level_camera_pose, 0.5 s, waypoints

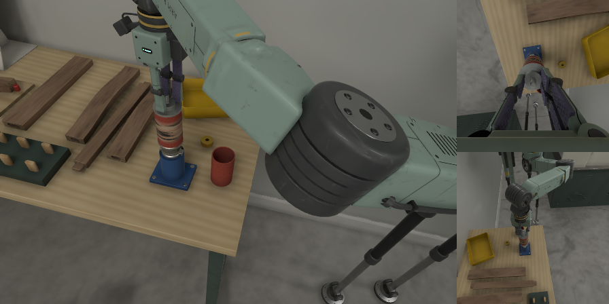R -94 375 478, 0 100 0, 38 0 93, 30. Base. Camera 625, 6 74 67, 100 -8 0
R477594369500600500538500593030 B500500500

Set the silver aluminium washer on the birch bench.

R475582369500600500538500592000
